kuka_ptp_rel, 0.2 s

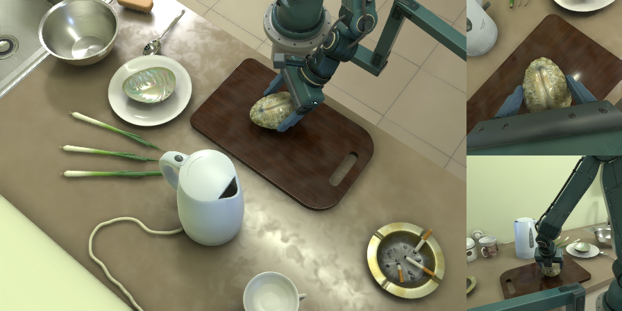R joints -54 12 141 35 23 -105, 280 131 61, 43 -31 -85, -58 -81 0, 84. Camera 793 410 1030, -34 -27 -90, -62 79 0

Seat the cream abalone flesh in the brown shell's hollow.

PTP_REL {A1 1.41, A2 -4.48, A3 -1.93, A4 1.74, A5 5.00, A6 -4.76}
GRIP(77.8)
